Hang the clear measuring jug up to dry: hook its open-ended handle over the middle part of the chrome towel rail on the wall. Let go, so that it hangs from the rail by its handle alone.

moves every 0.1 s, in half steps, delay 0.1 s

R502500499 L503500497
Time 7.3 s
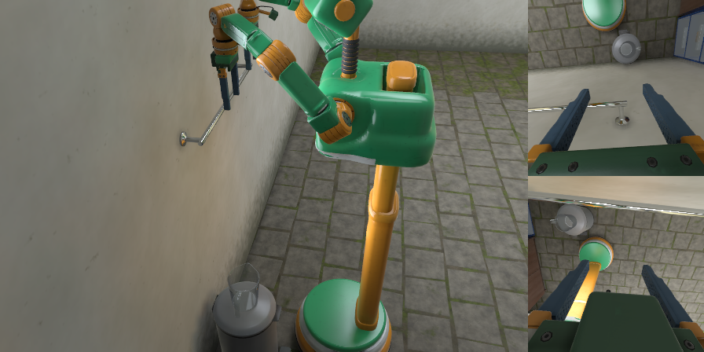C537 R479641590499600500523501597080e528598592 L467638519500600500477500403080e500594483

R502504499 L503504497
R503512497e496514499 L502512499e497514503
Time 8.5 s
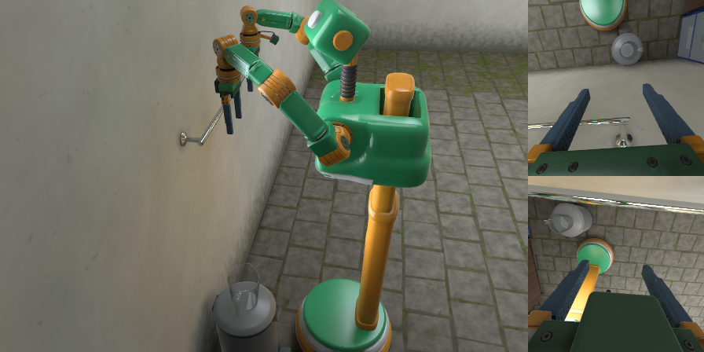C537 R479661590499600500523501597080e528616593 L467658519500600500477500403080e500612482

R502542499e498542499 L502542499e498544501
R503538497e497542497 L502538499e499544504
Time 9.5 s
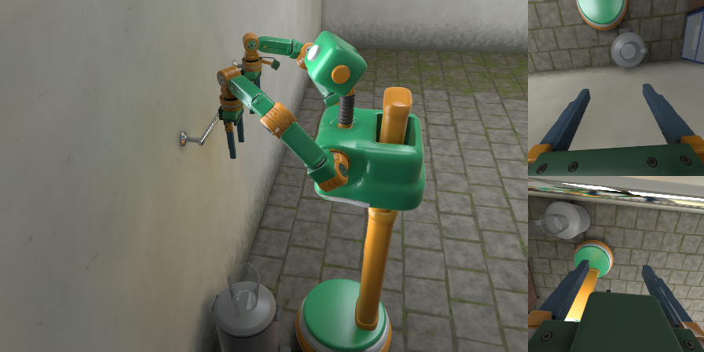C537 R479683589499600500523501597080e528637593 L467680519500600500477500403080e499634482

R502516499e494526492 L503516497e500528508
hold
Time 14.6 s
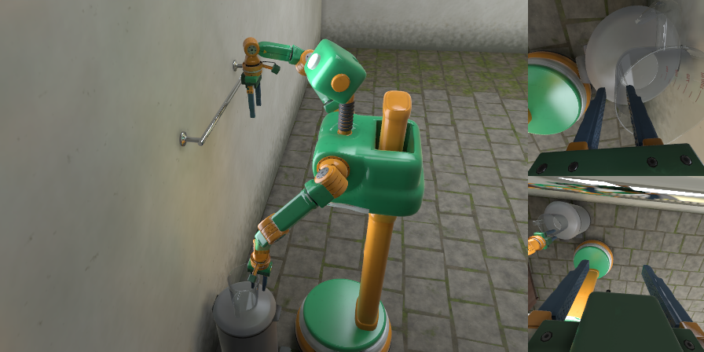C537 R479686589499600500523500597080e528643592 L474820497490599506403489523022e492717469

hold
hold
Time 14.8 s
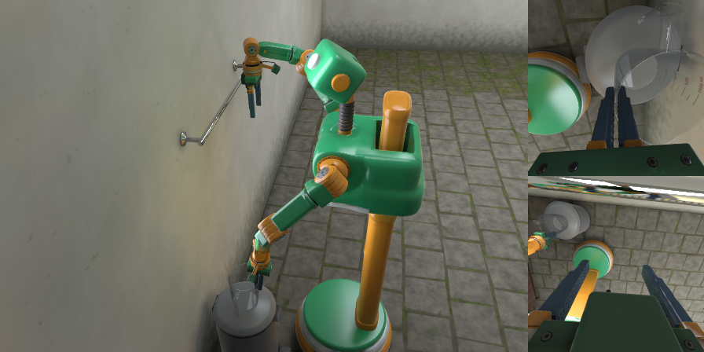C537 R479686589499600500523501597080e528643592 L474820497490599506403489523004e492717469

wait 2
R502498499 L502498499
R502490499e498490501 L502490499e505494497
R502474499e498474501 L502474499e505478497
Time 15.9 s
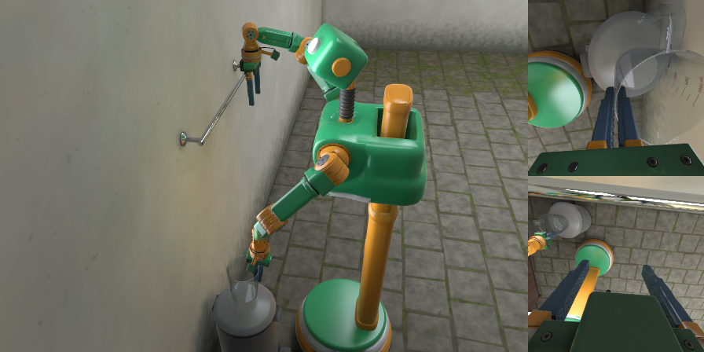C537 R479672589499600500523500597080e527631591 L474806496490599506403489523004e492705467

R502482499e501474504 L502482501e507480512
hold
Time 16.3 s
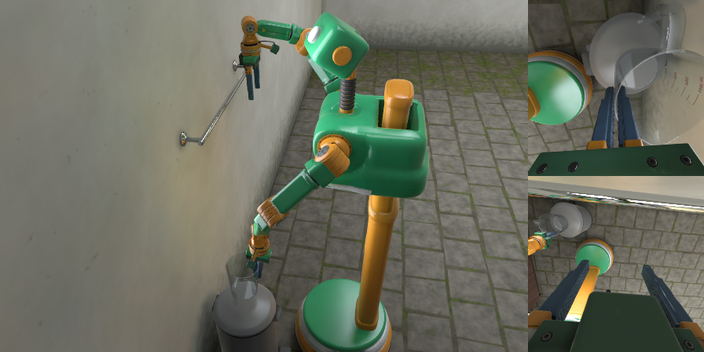C537 R479668589499600500523500597080e528625592 L474802496490599506403489523004e493700468

hold
R519500519 L503474511501508504500
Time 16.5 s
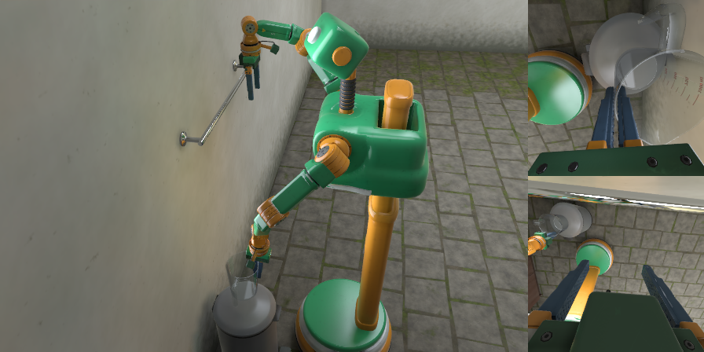C537 R479668589499600500523501597080e528625592 L474802496490599506403489523004e493700468

R536500540e526512537 L505450525501516509500
R551500559e534522552 L510426541501522511500
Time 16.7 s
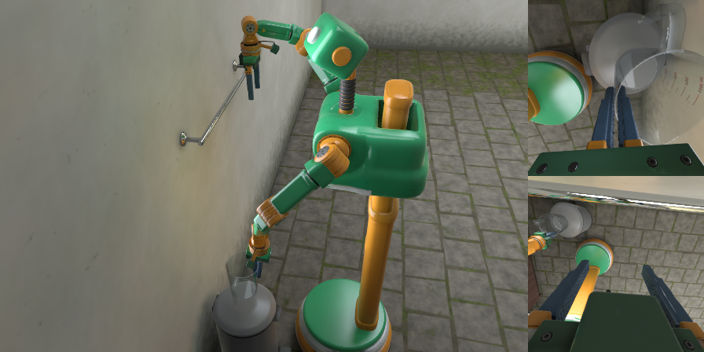C537 R480668591499600500523500597080e529625593 L474801497489599506404488525004e492699467

R557500568 L513412554501526511500
R558500570 L515406561501528511500
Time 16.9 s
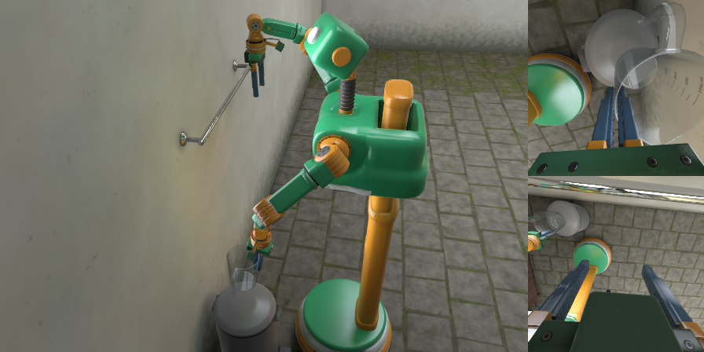C537 R484668596499600499523501597080e533627599 L475793501486599507407484532004e490695464

R555500567 L516408564501526511500
R548500556 L516410565501526511500
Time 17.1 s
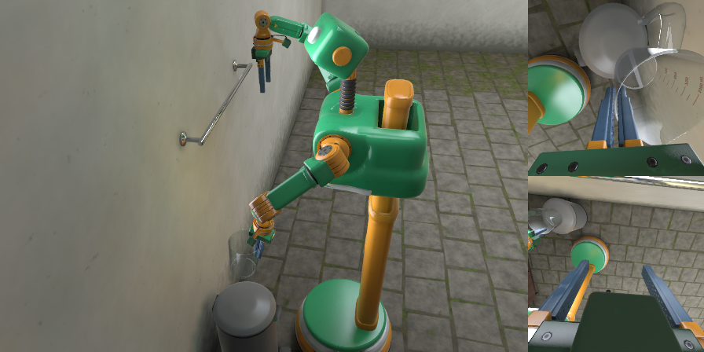C537 R490668604498600499523501597080e538629603 L476783507482598509411480541004e487691464

R536500540 L517410566501526511500
R521500521e511498504 L517410568499528510500
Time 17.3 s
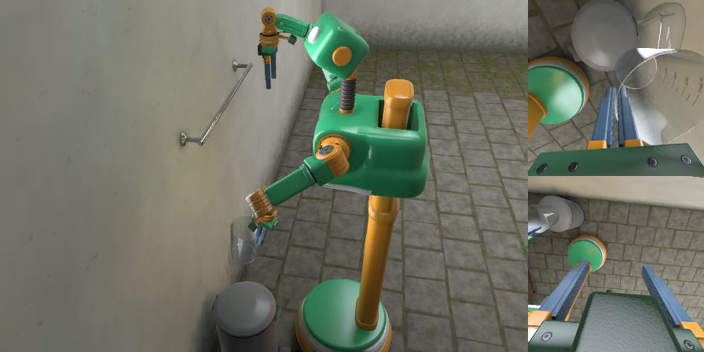C537 R495668610499600499523501597080e542631606 L478774514479597511416477549004e485687466

L519410569498526512500
L519408569498526512500e482452559
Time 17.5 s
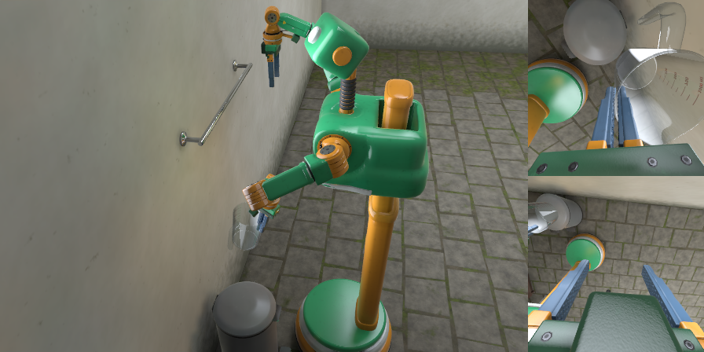C537 R497668613499600499523501597080e543631607 L480764521477596512422474557004e483683469

L520408565498526512500e486446560
L520406565496526511500
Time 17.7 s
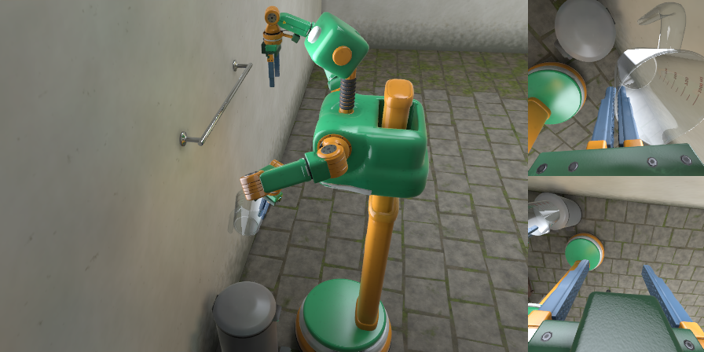C537 R497668613499600500523501597080e544631607 L482755528473595513429471564004e481678475

L522406563496526511500
L523404561496528511500
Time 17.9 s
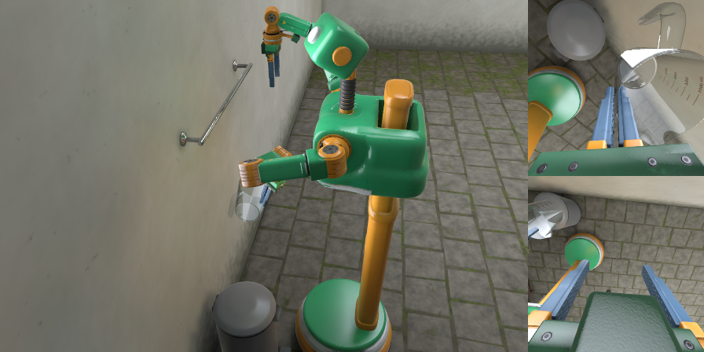C537 R497668614499600500523500597080e543631607 L483745534471594514436469571004e480673482

L522404557496528513500
L522402553496528513500
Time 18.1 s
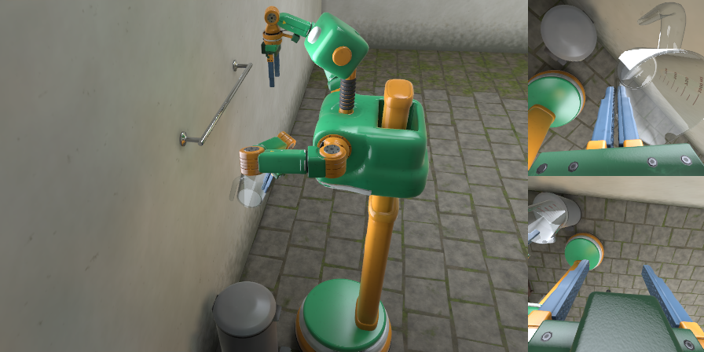C537 R497668614499600500523500597080e543631607 L486735541468593516445468577004e481667488

L523398549494528513500
L522396544493528515500
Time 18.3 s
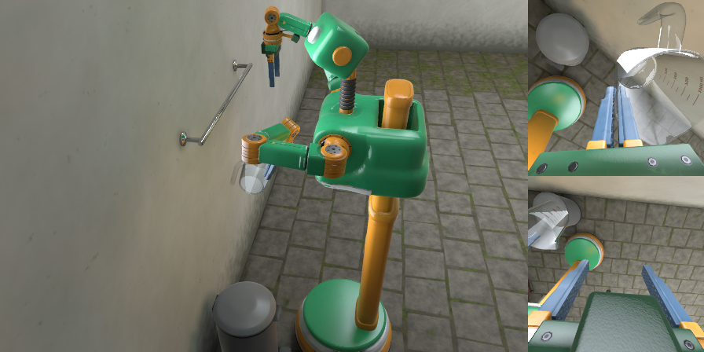C537 R497668614500600500523500597080e543631607 L488725546465592517455468583004e482661494

L521394540493528517500
L519392533491530516500
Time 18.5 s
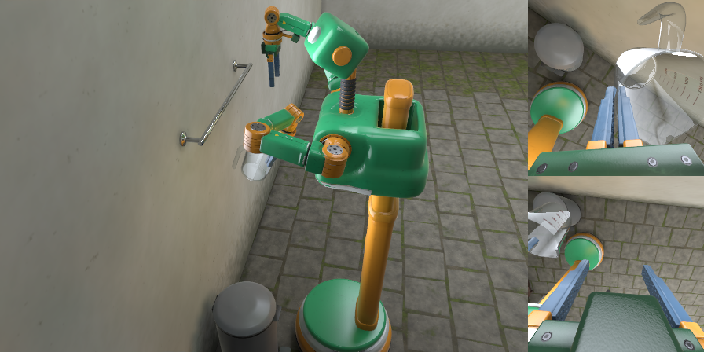C537 R497668614500600500523500597080e543631607 L490714551463591518465468588004e485654498

L516390528488532517500
L512390522488532517500e538432512
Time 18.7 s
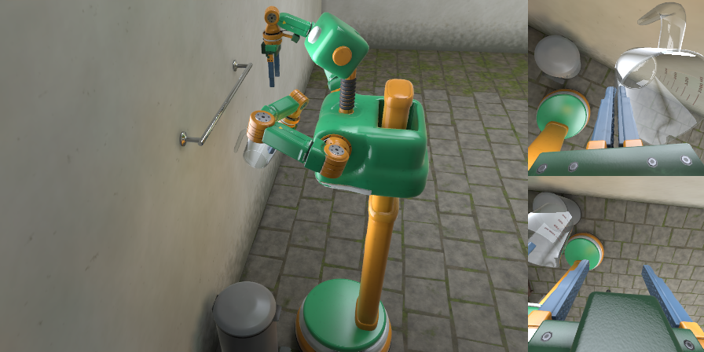C537 R497668614500600500523500597080e543631607 L492703555459589518476470592004e488648501

L507390517488532519500e543426503
L500396513488532519500e546428493
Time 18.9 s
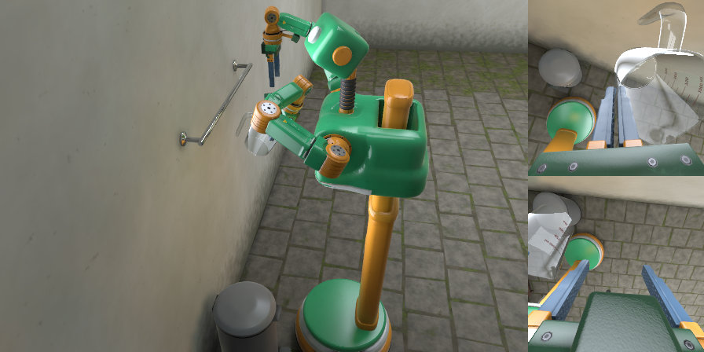C537 R497668614500600500523500597080e543631607 L493692557456588519488474596004e492641503

L495398511486532519500e546440493
L484402510486530519500e544450493
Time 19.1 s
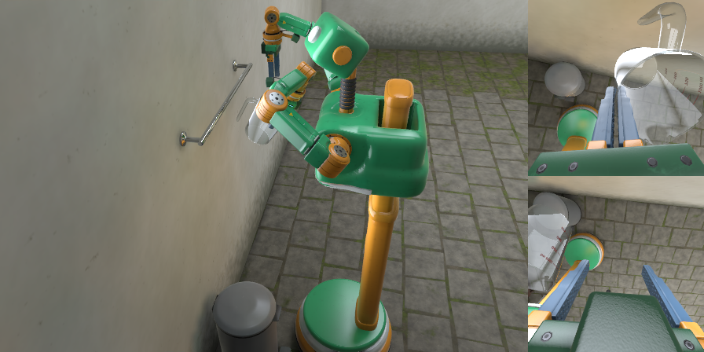C537 R497668614499600500523500597080e543631607 L493681559453586520501478598004e497633502

L476408509488526519500e539464497
L473428506491520516500e527478500
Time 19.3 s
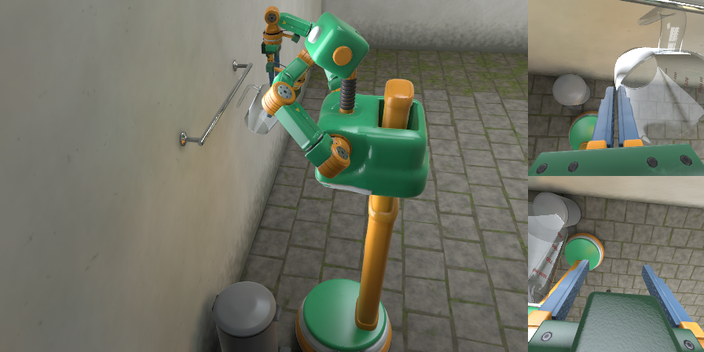C537 R498668613499600500523500597080e543631607 L492671560450584520513484598004e501628501

L476448503495512511500
L485470502
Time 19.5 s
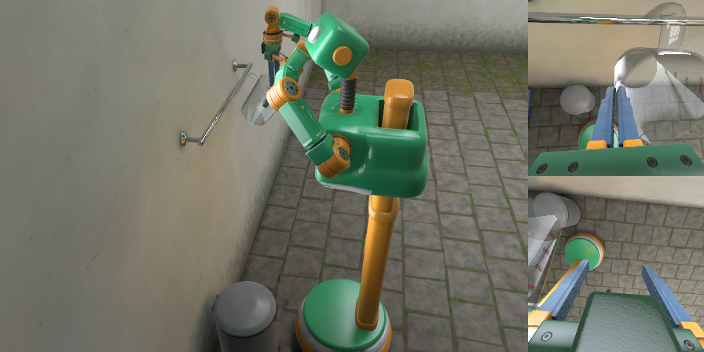C537 R497668614499600500523500597080e543631607 L489663561447582521521489597004e504626501

hold
hold
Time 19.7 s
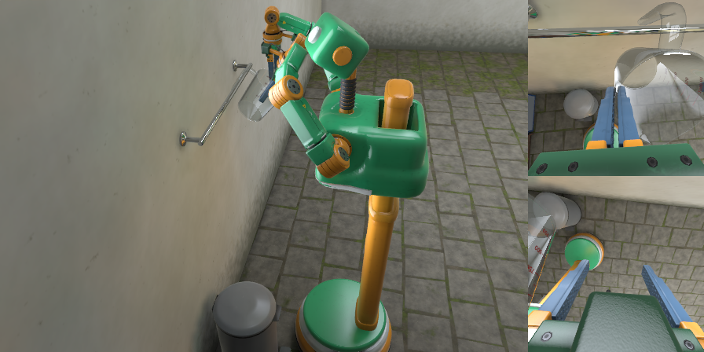C537 R497668614499600500523500597080e543631607 L487660562446582521524491597004e505625502

hold
hold
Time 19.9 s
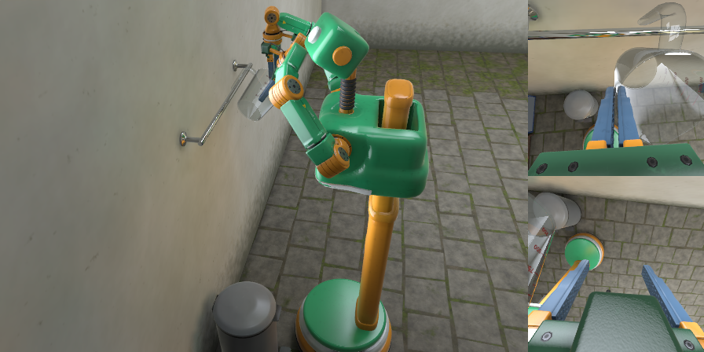C537 R497668614499600500523500597080e543631607 L487660562446581521524491597004e505625502

hold
R504498495 L504498495
hold
R504498495
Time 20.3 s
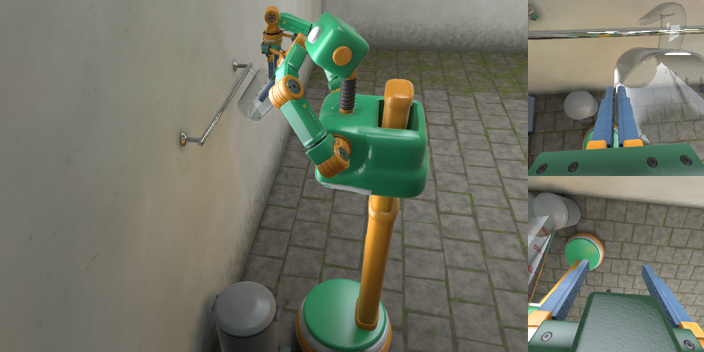C537 R498668613499600500523500597080e543631607 L487660562446581521524491597004e505625502

hold
hold
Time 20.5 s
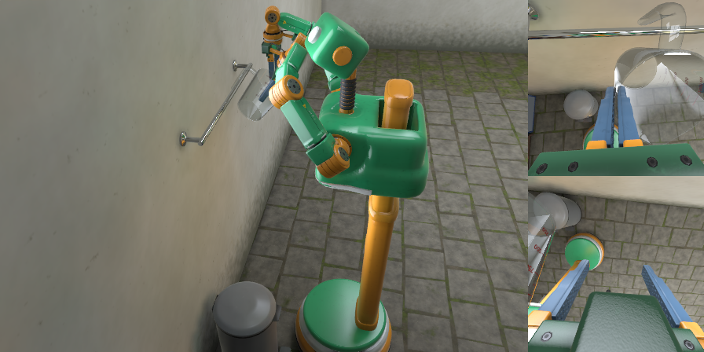C537 R498668613499600500523500597080e544631607 L487659562446581521524491597004e505625501

L483516501500500500500
L467532507498500499500
